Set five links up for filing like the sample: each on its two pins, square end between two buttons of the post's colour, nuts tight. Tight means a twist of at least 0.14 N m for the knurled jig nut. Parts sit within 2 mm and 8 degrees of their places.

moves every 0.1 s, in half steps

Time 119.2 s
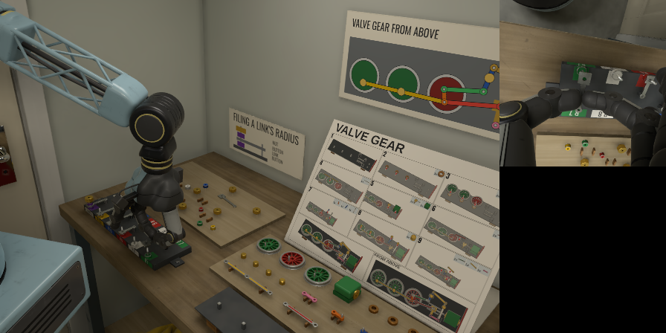C527 R454643445490599506424488564000t500487658i530600674m500509660r470600674e359520445

hold
hold
R502502501
R502504501498500499500
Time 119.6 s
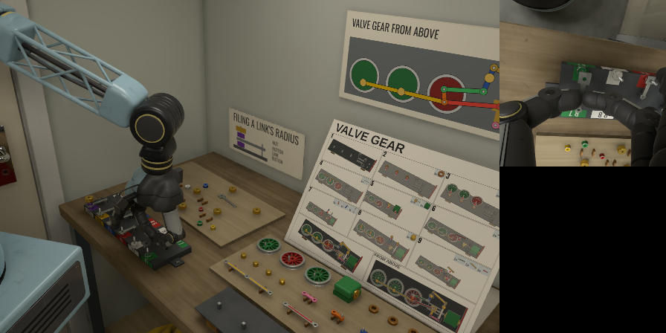C527 R454643445490599506424488564000t500487658i530600674m500509660r470600674e359521445

R501508503498502496500
R501510503498502496500
R500512500
R503512499498500499500
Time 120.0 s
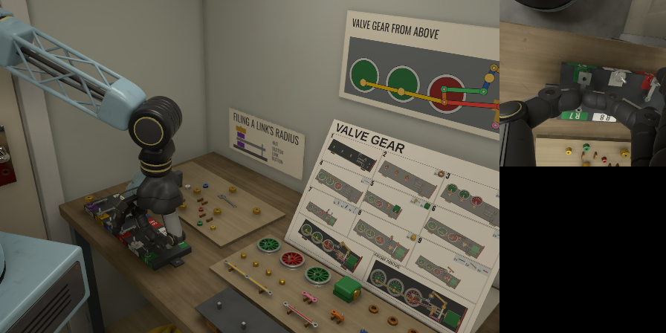C527 R454646446492600505425491565000t500487658i530600674m500509660r470600674e357523445

R502512501
R500510500500500500500
R500510500502500501500
R501510498503500502500
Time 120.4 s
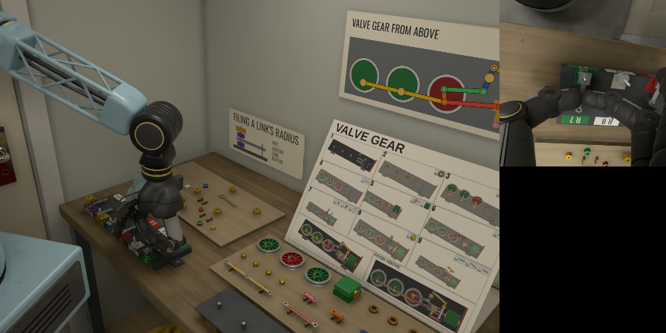C527 R454648446492600505425491565000t500487658i530600674m500509660r470600674e358524446

R500510500502500504500
R500506500
hold
hold
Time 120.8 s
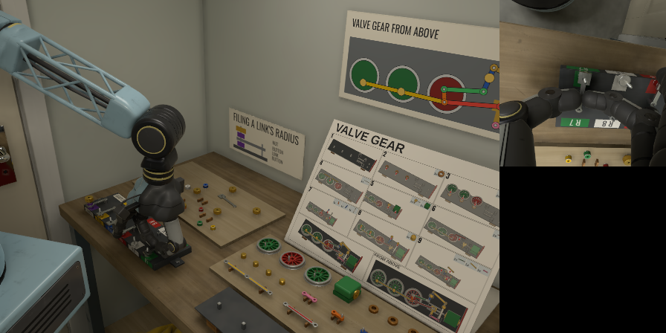C527 R454649446490599505425489565000t500487658i530600674m500509660r470600674e360525447

Rm500497499
Rt500501500m500499500
Rt500499500m500501500
hold
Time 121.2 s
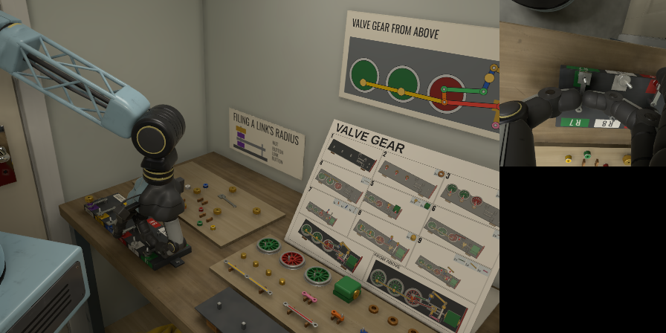C527 R454649446490599506425489565000t500486658i530600674m500509660r470600674e360525447

Rt500498500m500501500
Rm500502500
Rt500496500i500502499m500504500r500502499
Rt500495500i500512493m500506500r500512493
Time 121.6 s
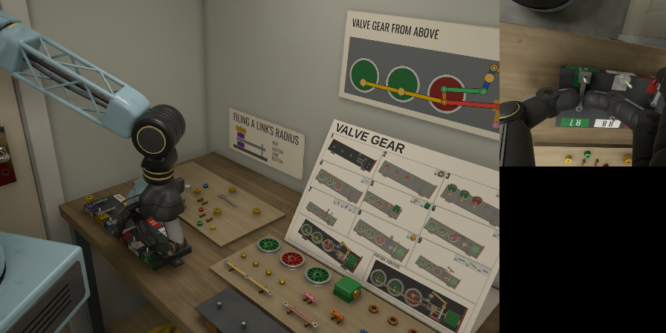C527 R454649446490599506425489565005t500484658i530601673m500512660r470601674e360525447

Rt500497500i500516490r500516490
Ri500516489r500516489
Ri500513491r500513490
Ri500509493r500509493
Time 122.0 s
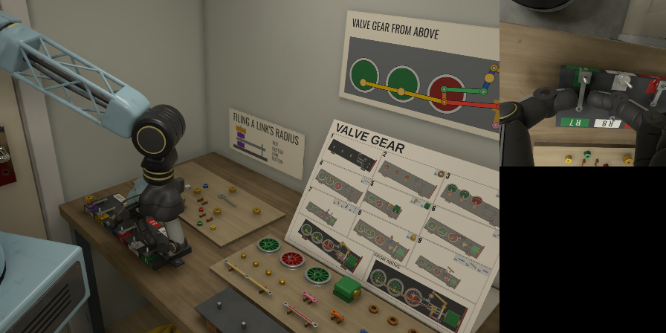C527 R454649446490599506425489565011t500482658i530621660m500516660r470620661e360525447

Ri500506495r500506495
hold
hold
R502488501r500501499e495498497
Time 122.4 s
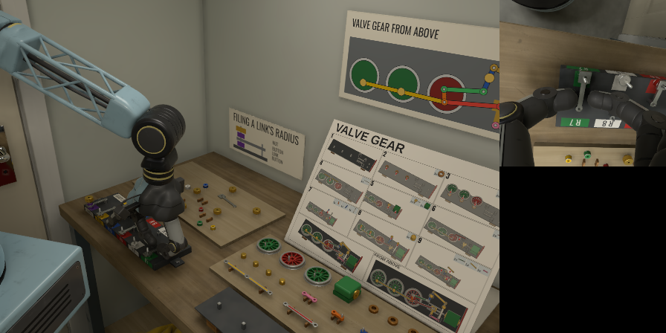C527 R454649446490599505425489565011t500481658i530624657m500516660r470624658e360525447

R502476504500498500500
R511468518500490500500
R524470539500478500500
R540482567500462500500e531504518
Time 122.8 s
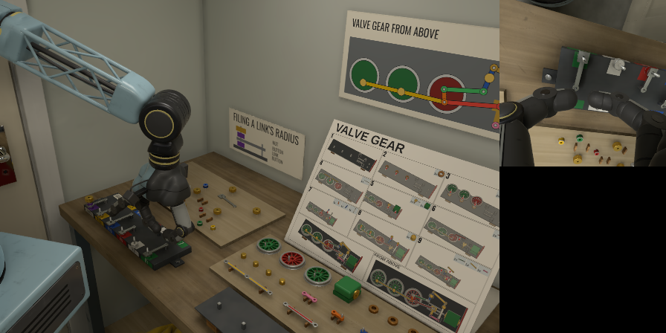C527 R458643452490599504418489556011t500481658i530624657m500516660r470624657e361522446

R551492587501450498500e542520527
R557498600501444498500e549526531
R560500604503442499500e560524532
R562500605503442499500e563524532
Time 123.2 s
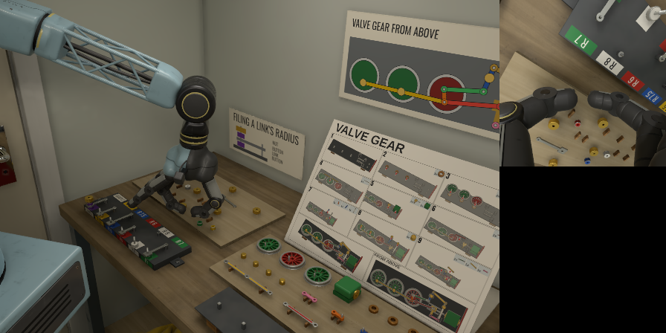C527 R470642473489599500402489517011t500481658i530624657m500516660r470624657e371527453

R561500602503442499500e564526530
R560500604503442499500
R558502603503444499500
R552506593503450499500
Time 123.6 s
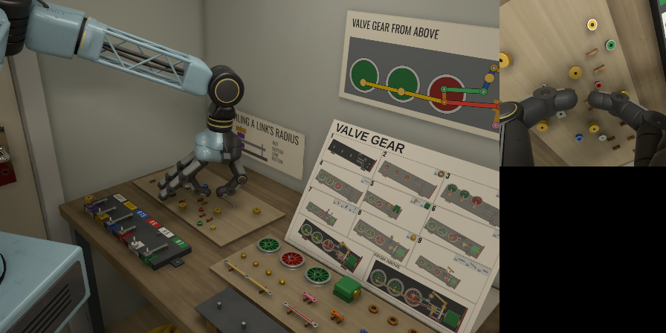C527 R483643495490599496404489475011t500481658i530624657m500516660r470624657e386532459

R544512579503456499500
R531522555504468500500
R519530532504482500500
R506524513
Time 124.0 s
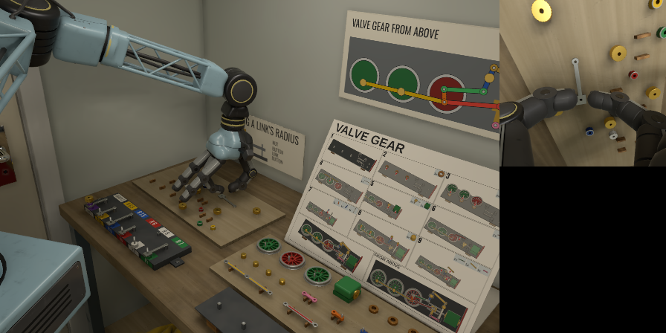C527 R489647506490599495411489455011t500481658i530624657m500516660r470624657e397538462

R500516504
R500508500501500498500
hold
hold
hold
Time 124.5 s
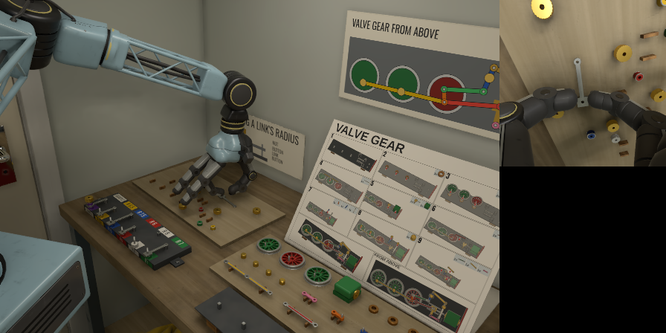C527 R489649506491599495411490455011t500481658i530624657m500516660r470624657e397539463

R500506500
R499514502e499512502
R499520502e501516503
R500520500e501516503
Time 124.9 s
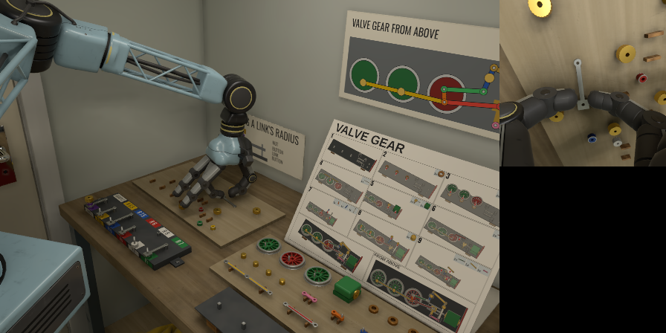C527 R488651506491599495411490455011t500481658i530624657m500516660r470624657e397541463

R500514500
R500508500
hold
hold
Rt500503501m500496500
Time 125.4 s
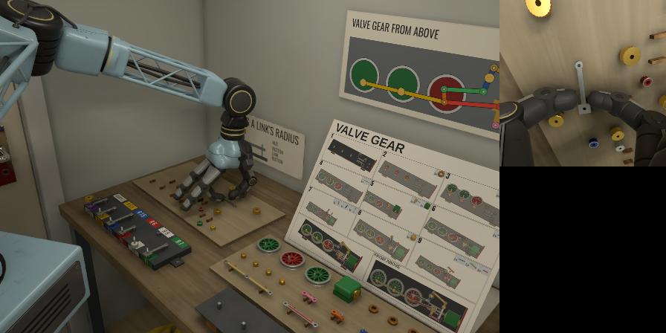C527 R489653506492600495411490455011t500482657i530624657m500516660r470624657e397542463

Rt500504501m500495500
Rm500495500
Rt500504500m500495500
Rt500504500m500495500
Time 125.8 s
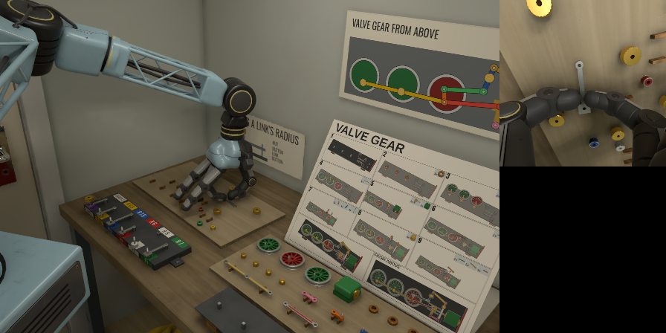C527 R489653506492600495411490455002t500485658i530624657m500511660r470624657e397542463

R498504499t500504500m500496500
R498494499t500504500
R497478498t500500499m500497498
R492456491500492500500t500501498i500495504m500494496r500495504
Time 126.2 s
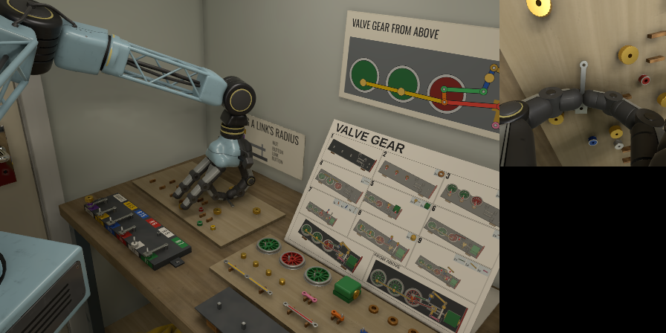C527 R489652506491600495411490455000t500487658i530624657m500509661r470624657e397541463

R483442478500478500500i500493506r500493506
R468444463500460500500t500503499i500492506m500494497r500492506
R452458447500442500500t500503498i500492506r500492506
R441476434499430502500i500492506r500492506e431456472
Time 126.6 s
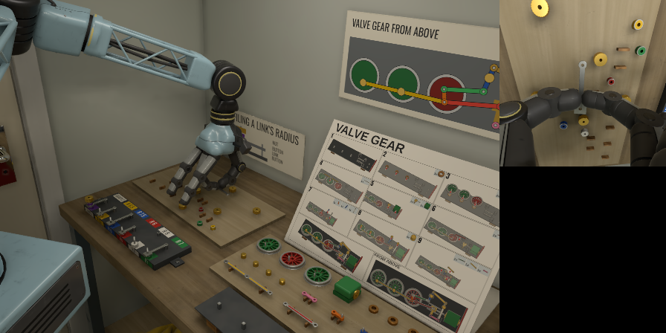C527 R482641499493600494427491432000t500486658i530616664m500508661r470616664e388530459

R436490426497424501500i500492505r500492505
R436498426497422501500i500492505r500492505
R435500425498422499500i500492505r500492505
R436500423498422499500i500493504r500493504e430456457
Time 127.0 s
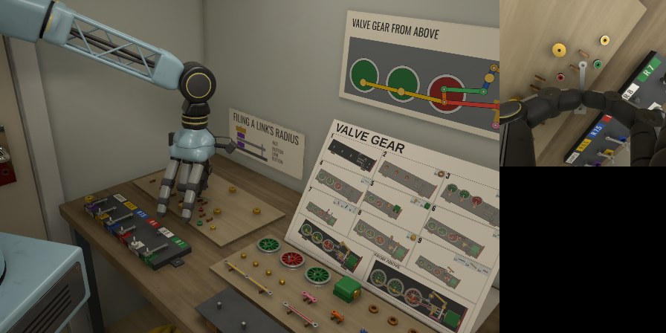C527 R469639483498600491475491404000t500486658i530606670m500508661r470606670e373520451

R435500425497422501500i500494504r500494504e434456455
R435500425497422501500e439452450
R436500423498422499500e442450445
R440500428498428499500
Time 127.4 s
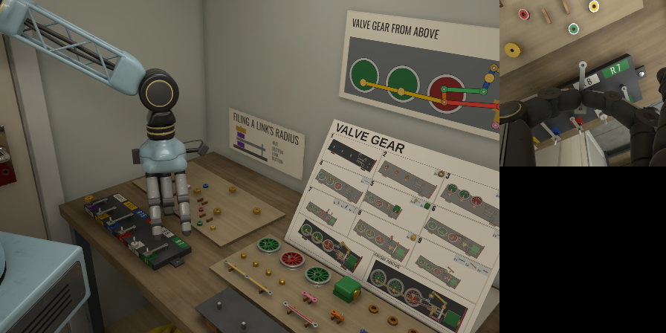C527 R457639469503600491526490404000t500486658i530601674m500508661r470601674e360510441

R447502437498436499500
R459510451497450501500
R472516468497466501500
R486518485499482502500
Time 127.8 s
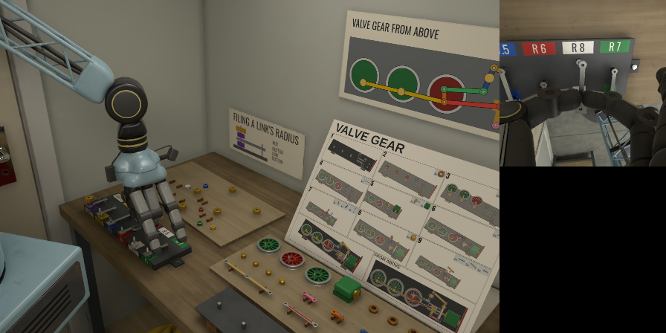C527 R446641456507599492565490425000t500486658i530600674m500508661r470600674e354502433

R494516494
R500508500500500500500
hold
hold
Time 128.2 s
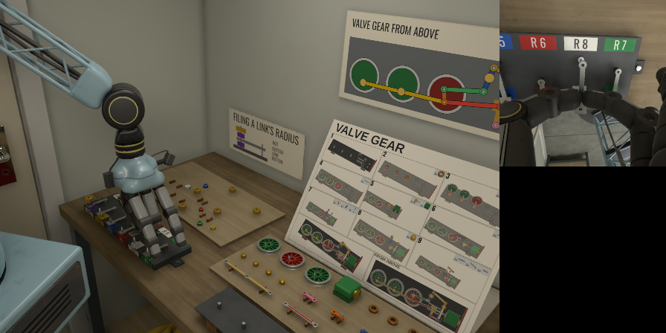C527 R445643455507599493567490427000t500486658i530600674m500508661r470600674e355502433

hold
R500502500t500504498m500493496
R499504497t500505497i500499500m500491495r500499500
R499508497500498500500i500498501r500498501e496510502
R499510497t500506497i500497501r500497501
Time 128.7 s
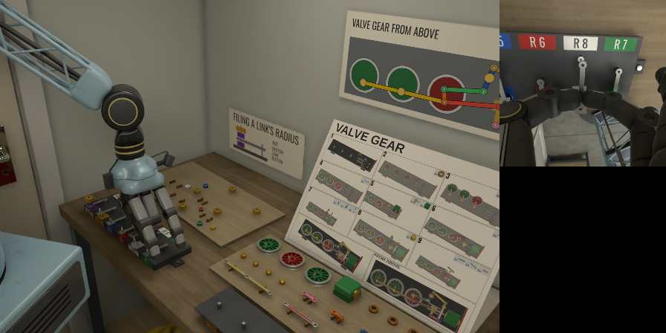C527 R445644455507599493568490427000t500486658i530599674m500508661r470599674e354503433

R501512498i500496501r500496501
R501510498
R500510500
R500510500
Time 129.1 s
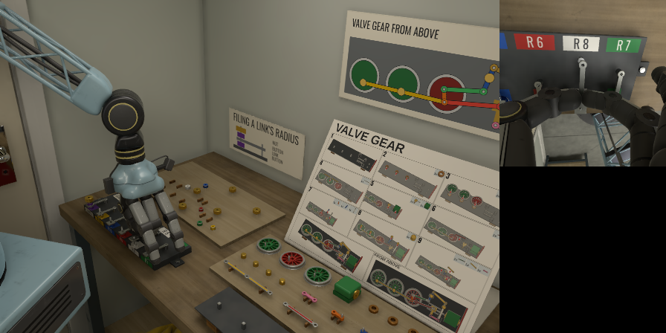C527 R445647455507599492568490427000t500486658i530595676m500508661r470595676e354505434

R500510500
R500510500
R500510500
R500506500
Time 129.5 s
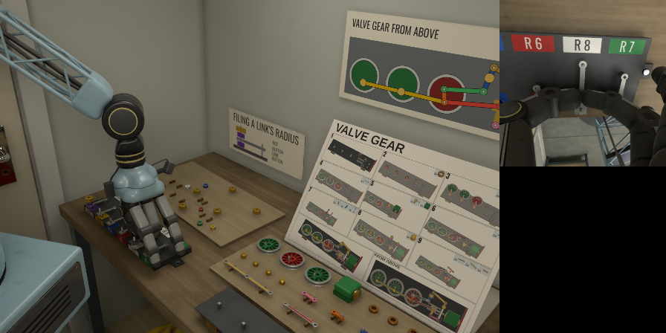C527 R445649455507599493568490427000t500486658i530595675m500508661r470595675e355506436

hold
hold
Rt500503498m500495497
Rt500500499m500499500
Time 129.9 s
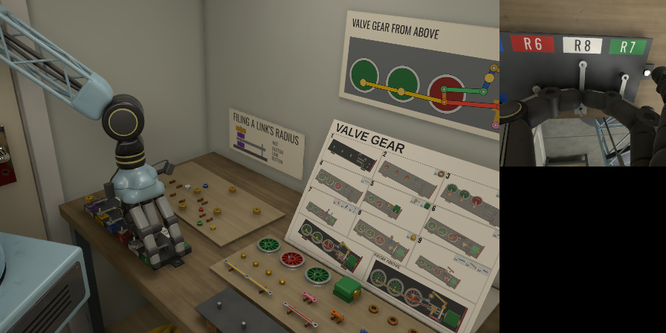C527 R445649455507599493568490427000t500486658i530595675m500508661r470595675e355506436

Rt500499500m500501500
hold
Rt500498500i500507497m500504500r500507497
Rt500494500i500518490m500507499r500518490
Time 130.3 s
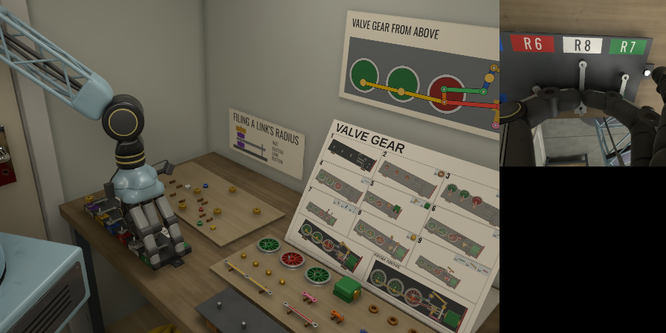C527 R445649455507599493568490427001t500486658i530597675m500510661r470597675e355506436

Rt500493500i500520489m500508499r500520489
Rt500495500i500519488r500519488
Rt500499500i500512491r500512491
Ri500507494r500507494
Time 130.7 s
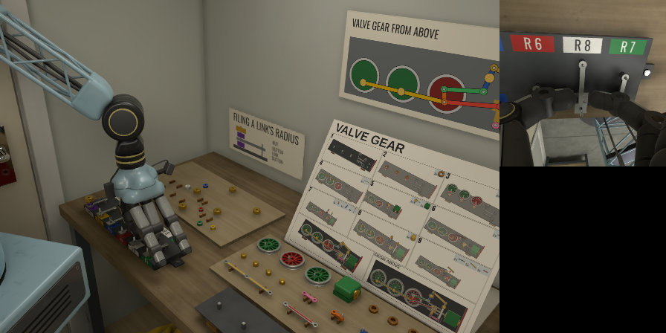C527 R445649455507599493568490427014t500480658i530620661m500517660r470620661e355506436

Ri500504496r500504496
Ri500503497r500503497
R508492502500504500500
R521480508502512501500
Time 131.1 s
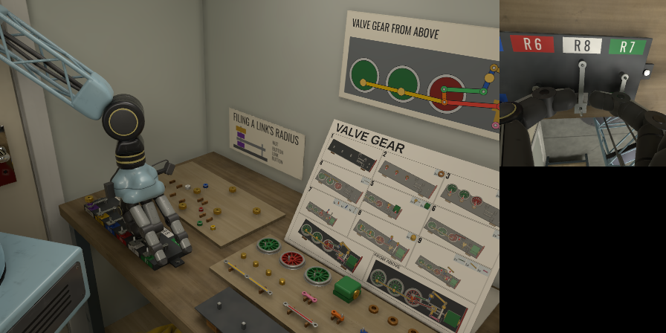C527 R446649455507599492567490427013t500481658i530624657m500517660r470624657e355506436

R545468519503528502500
R573462533505548503500
R595468544507564504500e571518548
R608482549507572504500e580534558
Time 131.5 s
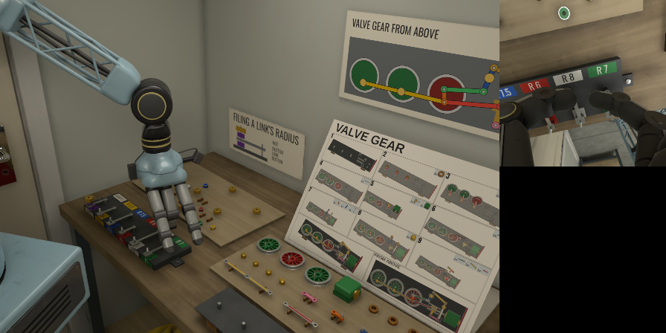C527 R457642460504600494546493412013t500481658i530624657m500517660r470624657e365506442

R605498547508570502500
R593508543508564502500
R571516532507550500500
R548526521505532499500
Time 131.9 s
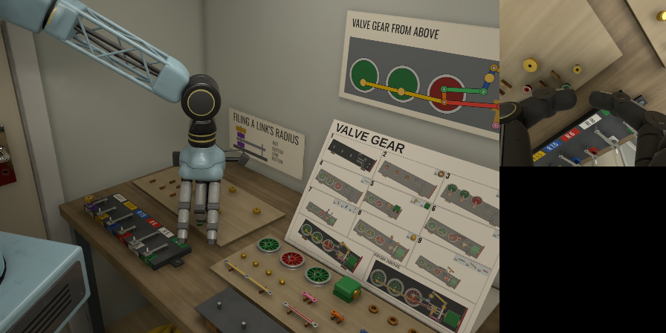C527 R479643470500600499494499400013t500481658i530624657m500517660r470624657e382514452

R523528511503516499500
R510520503
R502510501
R498504499
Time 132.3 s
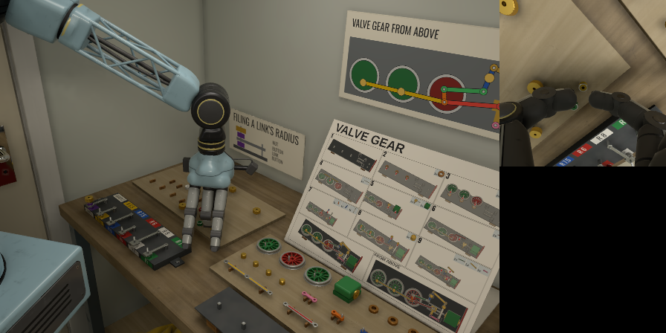C527 R482647472500600500487500401013t500481658i530624657m500517660r470624657e385518455

hold
hold
hold
R501508498
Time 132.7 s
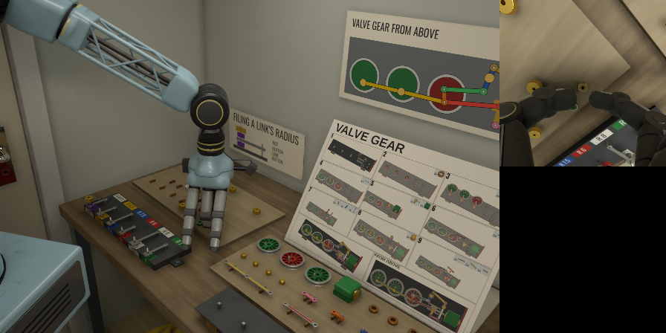C527 R482647472500600500487500401013t500481658i530624657m500517660r470624657e385518455

R501516498
R501520498e499518506
R500518500
R500514500
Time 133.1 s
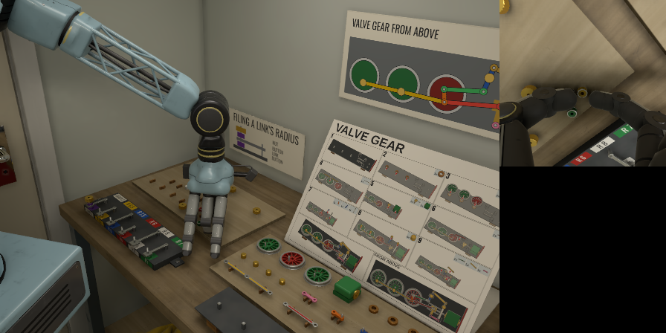C527 R482651472500600500487500401013t500481658i530624657m500517660r470624657e385521456

R501510498
hold
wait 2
Rt500503500m500497500
Rt500505500m500495500
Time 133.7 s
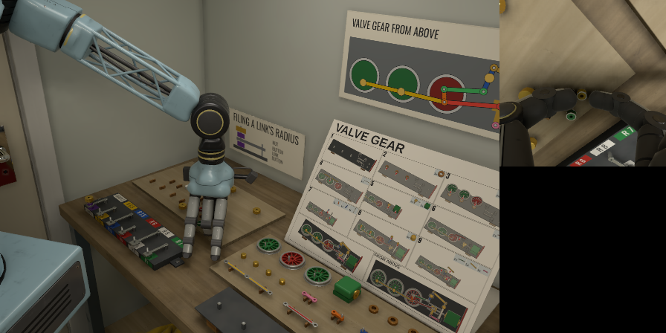C527 R482652472500600500487500401013t500481658i530624657m500517660r470624657e386522456

hold
Rt500504500m500495500
Rt500501500m500499500
Rt500500499i500498502m500497498r500498502
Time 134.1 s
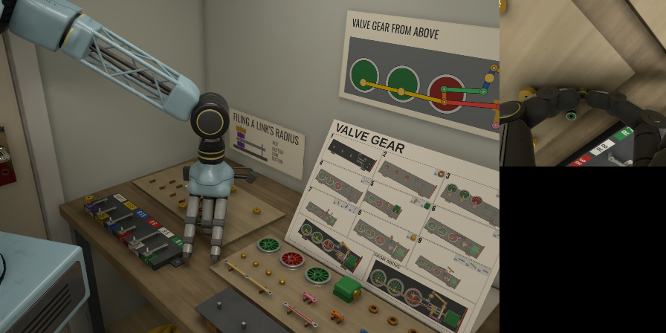C527 R482652472500600500487500401005t500485658i530624657m500513661r470624657e386521456

Rt500501498i500494505m500496497r500495505
Rt500502498i500493506m500495498r500493506
R500490500i500492506m500496499r500492506
R500472500i500492506r500493505
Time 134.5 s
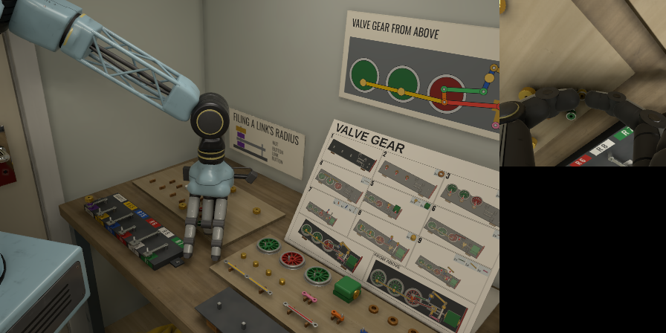C527 R482652472500600500487500401005t500484658i530618663m500513660r470617663e386521456

R487454502i500492506r500492506
R466442503i500493505m500496498r500492505
R438444508500498500500i500493505r500493505
R410458512500496500500e417466456
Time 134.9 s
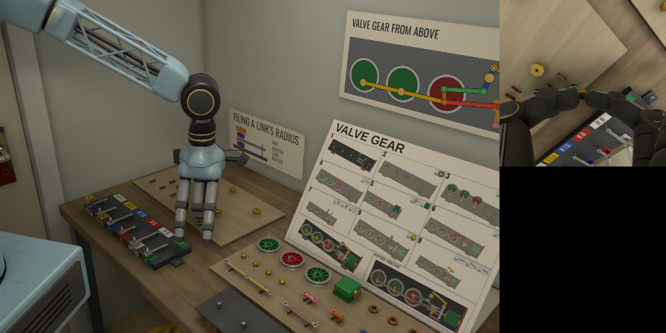C527 R475641472500600500488500401005t500484658i530609669m500513660r470608669e378512450

R391476516500496500500e405478452
R383490515500496500500e409484450
R380498516500496500500e413488447
R380500516500496500500e414494445
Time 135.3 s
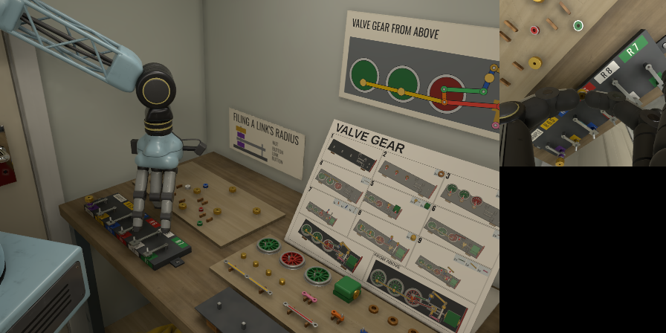C527 R451637476500600501491501400005t500484658i530606671m500513660r470607671e358508439

R380500516499494502500
R382500517499494502500
R390502515
R400504513500496500500e440504451
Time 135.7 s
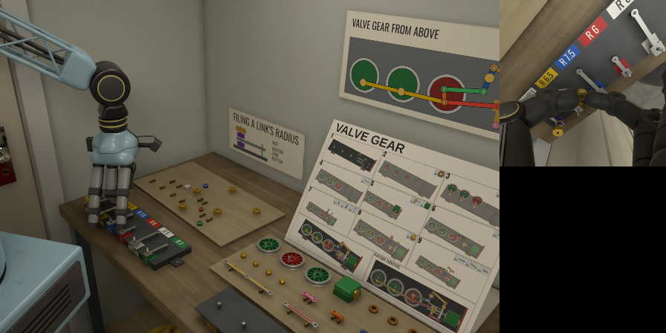C527 R426638479500600500494500400005t500484658i530606671m500513660r470607671e343507427

R421508512
R449516508
R477518503
R493514500
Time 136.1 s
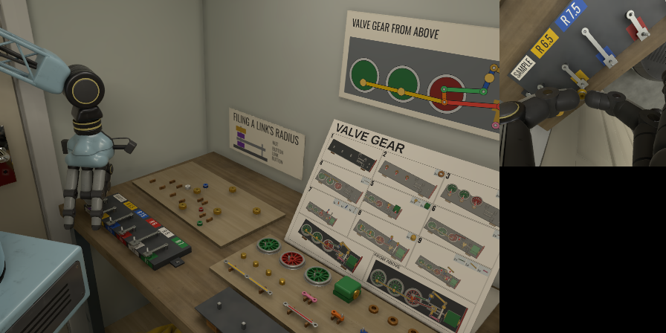C527 R414640481501600500495500400005t500484658i530606671m500513660r470607671e335509422

R498508499
hold
hold
hold
R500502500
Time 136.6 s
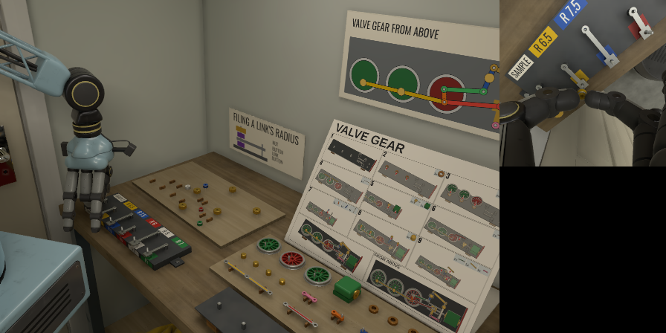C527 R413641481500600500495500400005t500484658i530606671m500513660r470607671e336509422

R501508498
R501510498
R501512498
R500512500
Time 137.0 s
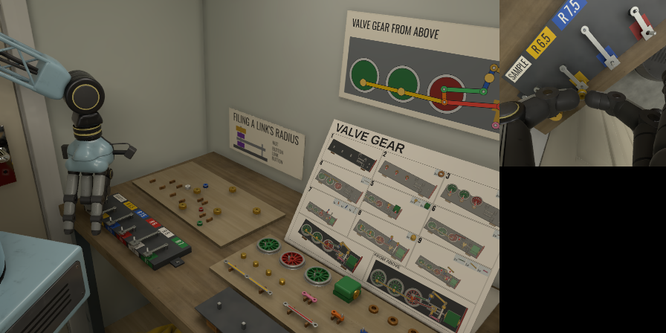C527 R414643480500600500495500400005t500484658i530606671m500513660r470607671e336511423

R500512500
R500510500
R501510498
R501510498
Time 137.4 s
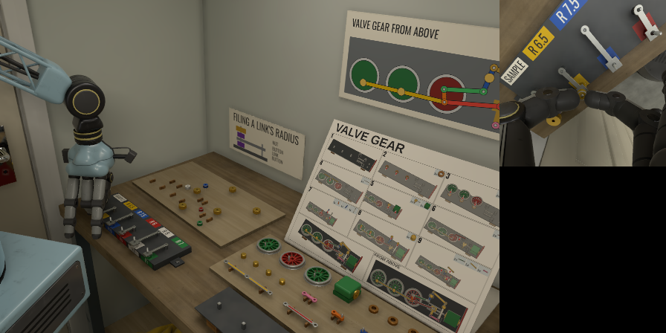C527 R413646480500600500495500400005t500484658i530606671m500512660r470607671e336512424

R500510500t500502499
R500508500
hold
hold
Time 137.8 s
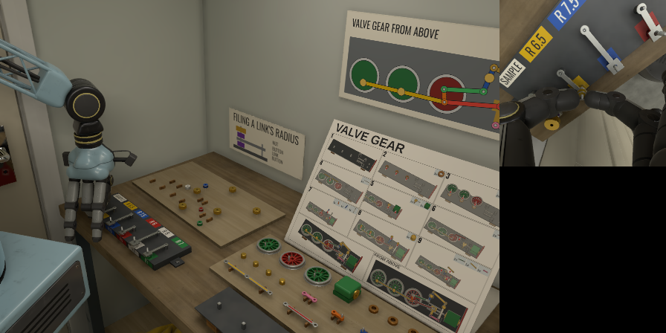C527 R413648480500600500495500400005t500484658i530606671m500512660r470607671e336513425

hold
hold
hold
hold
hold
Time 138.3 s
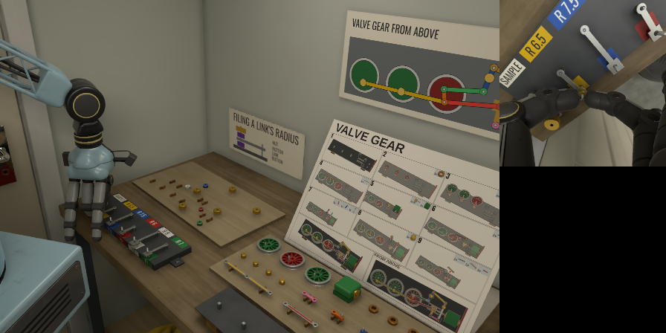C527 R413648480500600500495500400005t500484658i530606671m500512660r470607671e336513425

hold
Rt500501500m500499499
Rt500499500m500501500
hold
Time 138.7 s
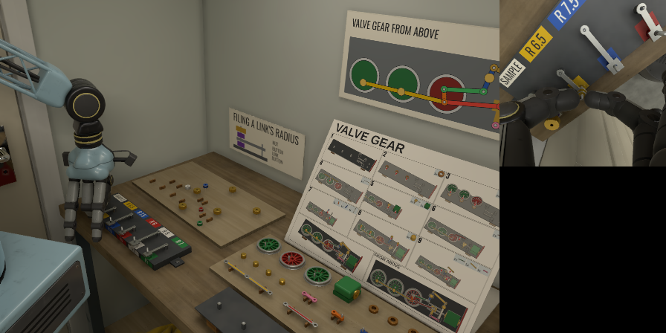C527 R413648480500600500495500400005t500484658i530606671m500512660r470607671e336513425

Rt500498500m500502500
Rt500496500i500508494m500505500r500508495
Rt500496500i500513491m500505500r500513491
Ri500515489m500504500
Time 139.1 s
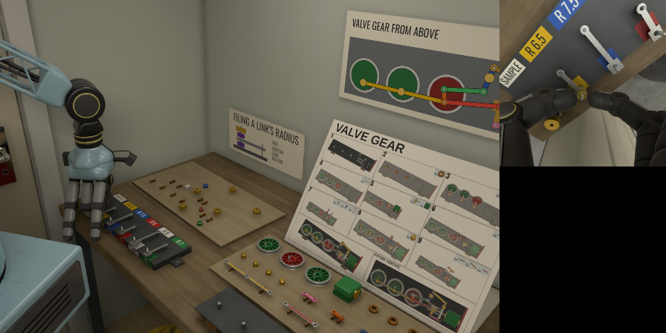C527 R413648480500600500495500400013t500480658i530615665m500517660r470616664e336513425

Ri500511492r500507494
Ri500506495r500505495
Ri500503497r500505496
Ri500502498r500505496
